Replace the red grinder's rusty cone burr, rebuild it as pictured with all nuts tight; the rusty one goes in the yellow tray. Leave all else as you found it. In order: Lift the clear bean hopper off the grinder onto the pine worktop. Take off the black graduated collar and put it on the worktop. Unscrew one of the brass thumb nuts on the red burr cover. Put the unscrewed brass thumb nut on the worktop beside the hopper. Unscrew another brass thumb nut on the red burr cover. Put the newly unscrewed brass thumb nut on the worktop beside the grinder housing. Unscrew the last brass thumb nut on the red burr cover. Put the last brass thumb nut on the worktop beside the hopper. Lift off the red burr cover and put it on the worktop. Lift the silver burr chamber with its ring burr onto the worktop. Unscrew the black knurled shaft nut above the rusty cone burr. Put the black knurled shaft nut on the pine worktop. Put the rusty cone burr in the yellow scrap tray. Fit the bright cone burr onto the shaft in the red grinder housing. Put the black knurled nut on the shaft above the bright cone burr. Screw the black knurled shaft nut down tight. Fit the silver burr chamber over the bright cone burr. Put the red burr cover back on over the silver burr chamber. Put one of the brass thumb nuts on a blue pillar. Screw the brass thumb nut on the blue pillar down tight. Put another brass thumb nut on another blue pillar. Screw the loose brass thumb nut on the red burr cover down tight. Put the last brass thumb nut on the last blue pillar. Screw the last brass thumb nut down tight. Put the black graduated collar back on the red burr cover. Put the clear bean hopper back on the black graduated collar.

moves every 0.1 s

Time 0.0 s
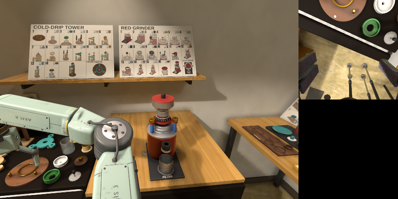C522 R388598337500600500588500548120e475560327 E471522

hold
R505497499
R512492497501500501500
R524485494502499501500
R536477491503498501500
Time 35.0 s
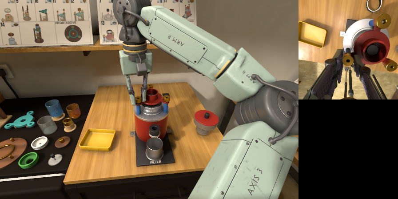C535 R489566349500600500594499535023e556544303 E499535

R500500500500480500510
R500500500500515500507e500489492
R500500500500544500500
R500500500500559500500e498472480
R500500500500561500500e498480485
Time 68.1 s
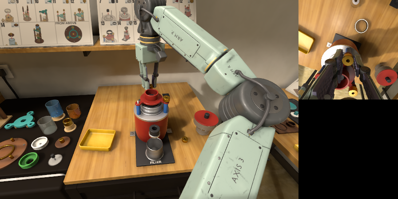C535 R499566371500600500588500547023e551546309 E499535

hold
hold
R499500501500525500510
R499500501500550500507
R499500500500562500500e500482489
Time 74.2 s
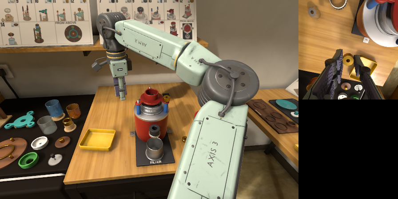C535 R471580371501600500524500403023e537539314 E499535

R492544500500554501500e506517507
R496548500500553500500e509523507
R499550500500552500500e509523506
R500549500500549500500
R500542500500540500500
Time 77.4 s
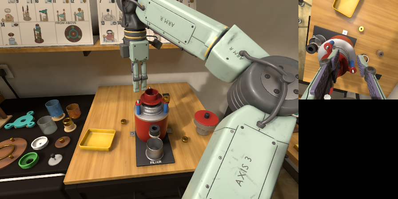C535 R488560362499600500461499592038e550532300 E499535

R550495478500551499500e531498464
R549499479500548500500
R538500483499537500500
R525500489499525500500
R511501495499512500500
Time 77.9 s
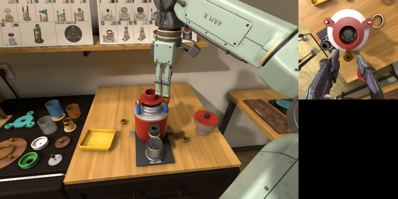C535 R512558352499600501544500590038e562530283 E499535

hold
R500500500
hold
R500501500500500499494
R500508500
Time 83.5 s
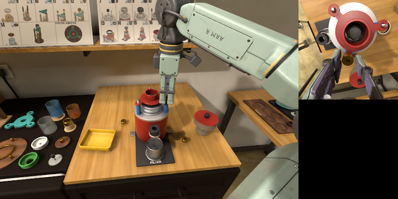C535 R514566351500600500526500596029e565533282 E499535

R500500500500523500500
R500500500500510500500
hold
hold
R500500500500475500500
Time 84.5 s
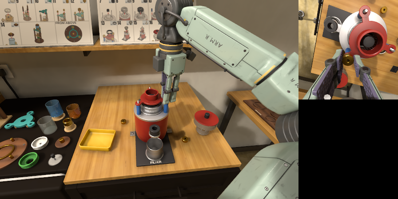C535 R513566351500600500449500586023e567542288 E499535

R500500500500438500500e500503502
R501500500500438500500e500501501
R501500500500439500500e500502502
R501500500500439500500e500500500
R501500500500440500500e499497499
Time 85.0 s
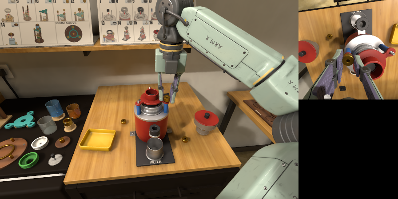C535 R513566351500600500400500492023e567543289 E499535

R501500500500438500500e500498499
R501500501500438500500e500500501
R501500501500438500500e499498499
R501500501500438500500e500502502
R501500501500442500500e500501501
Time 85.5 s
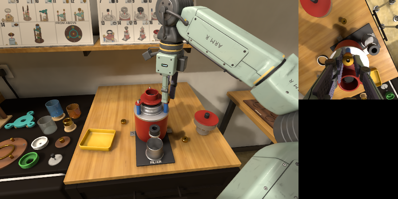C535 R513566351500600500465500406023e567543289 E499535

R501500501500459500500
R501500501500481500510
R501500501500515500507
R500500501500544500500
R499499500500559500500e495473481
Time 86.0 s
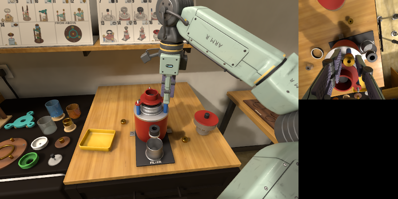C535 R514566351500600500473500404030e567541287 E499535

R500499499500562500500e494474482
R500500500500562500500e496485489
R500500500500561500500e500497497
R500500500500561500500e501500499
R500500500500561500500e501501500
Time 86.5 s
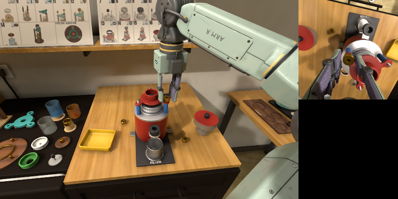C535 R513566351500600500402500483030e565534283 E499535

R500500500500562500500e500501500
R500500500500561500500e500502501
R500500500500561500500e500500500
R500500500500561500500e499497498
R500500500500562500500e499498499
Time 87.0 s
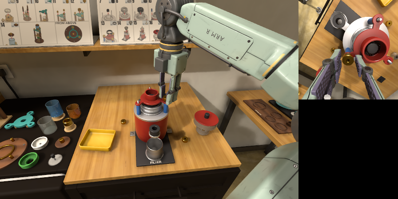C535 R513566351500600500442500581030e565534282 E499535

R500500500500561500500e500503503
R500500500500562500500e498496498
R500500500500559500484e496489494
R500500500500542500500e497491495
R500500500500519500500e501502502
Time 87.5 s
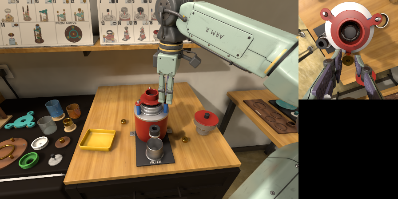C535 R513566351500600500538500592024e564531281 E499535

R500500500500486500500
R500500500500456500500
R500500500500442500500e507528519
R500500500500439500500
R500500500500438500500e503518512
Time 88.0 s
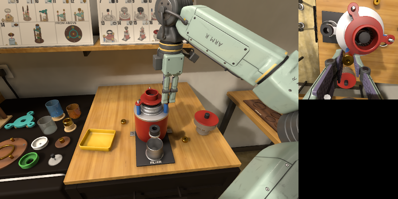C535 R513566351500600500470500595023e567542288 E499535

R500500500500438500500e501504502
R500500500500439500500e500497498
R501500500500439500500e500499499
R501500500500438500500e500501500
R501500500500439500500e499498499
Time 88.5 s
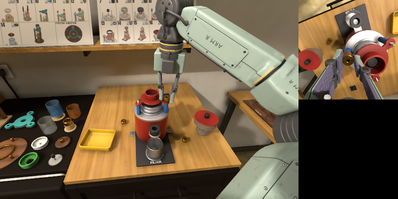C535 R513566351500600500401500513023e567543289 E499535

R501500500500439500500e500501501
R501500500500439500500e500502502
R501500501500438500500e500499500
R501500501500439500500e500499500
R501500501500439500500e500500500
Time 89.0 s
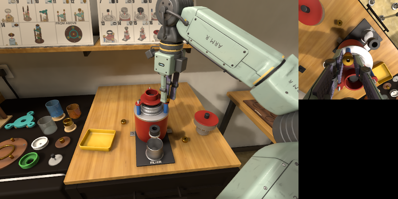C535 R513566351500600500445500417023e567543289 E499535

R501500501500442500500e499497498
R501500501500457500500e499497498
R501500501500476500500
R501500501500490500500
hold
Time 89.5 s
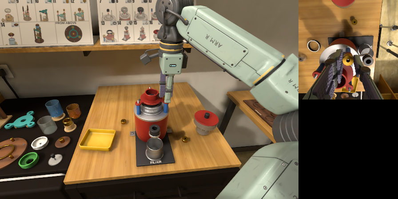C535 R513566351500600500505500400023e567543289 E499535

hold
R501500501500525500510
R501500501500550500507
R500500500500562500500
R499500500500563500500e495480486
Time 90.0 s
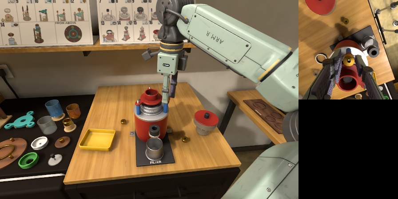C535 R514566351500600500453500412030e566537284 E499535

R500500500500563500500e498491493
R500500500500561500500e500497497
R500500500500562500500e501500499
R500500500500561500500e500501500
R500500500500560500500e499498499
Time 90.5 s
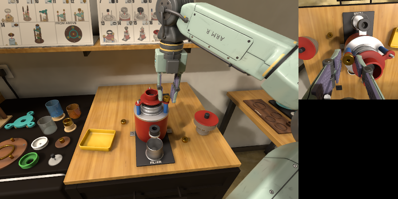C535 R513566351500600500400500506030e565534283 E499535

R500500500500561500500e500499499
R500500500500561500500e501502502
R500501500500561500500e501503502
R500500500500561500500e499498499
R500500500500562500500e498497499
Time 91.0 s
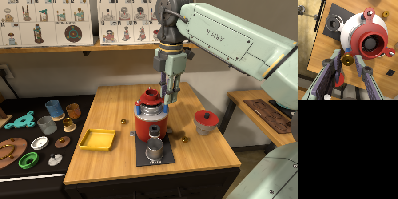C535 R513566351500600500451500587030e565534282 E499535

R500499500500562500500e499500501
R500500500500558500484e498496498
R500500500500543500500
R500500500500521500500
R500500500500486500500
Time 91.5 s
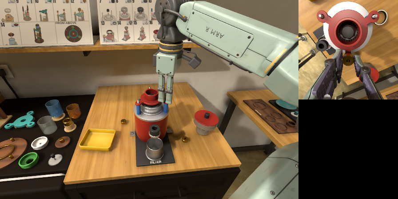C535 R514566351500600500543500590024e564531281 E499535

R500500500500455500500
R500500500500441500500e508527519
R500500500500439500500
R500500500500438500500e503521515
R500500500500438500500e501511508
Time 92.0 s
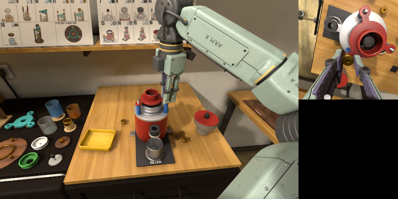C535 R513566351500600501449500586023e567542288 E499535

R500500500500438500500e500501501
R500499500500439500500e500497498
R501499500500439500500e500500500
R501499500500438500500e500500500
R501499500500439500500e499497499
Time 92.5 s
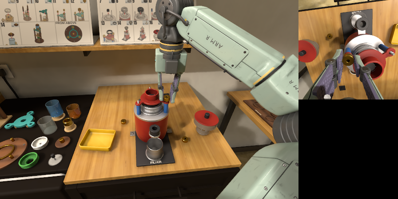C535 R513566351500600501400500502023e567543289 E499535

R501499500500439500500e499501502
R501499500500440500500e499501502
R501499500500439500500e499498500
R501499501500440500500e499499501
R501499501500443500500e499498500
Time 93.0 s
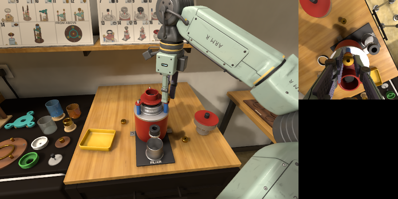C535 R513566351499600500464500407023e567543289 E499535

R501499501500457500500
R501499501500480500510
R501499501500515500507
R500500500500544500500e497479485
R499500499500558500500
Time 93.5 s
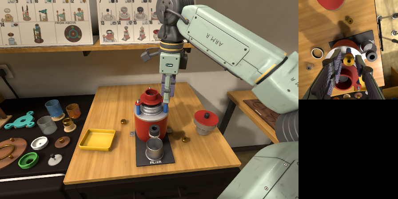C535 R514566351499600500482500402030e566540287 E499535

R500500500500561500500e494477484
R500500501500562500500e496487491
R500500500500560500500e499497498
R500500500500562500500e502503502
R500500500500561500500e501501500
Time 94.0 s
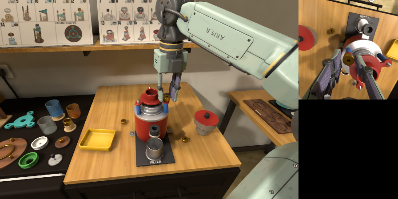C535 R513566351500600500401500483030e565534283 E499535

R500500500500562500500e499498499
R500500500500561500500e500500500
R500500500500562500500e501503502
R500500500500562500500e500501501
R500500500500562500500e499498499
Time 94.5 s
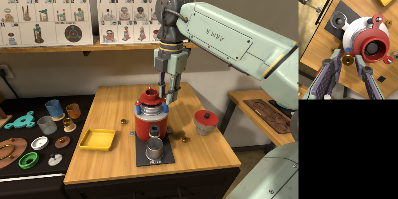C535 R513566351500600500443500582030e565534283 E499535

R500500500500560500500e500499500
R500500500500560500500e497493496
R500500500500557500484e498495497
R500499500500543500500e499498499
R500500500500525500500
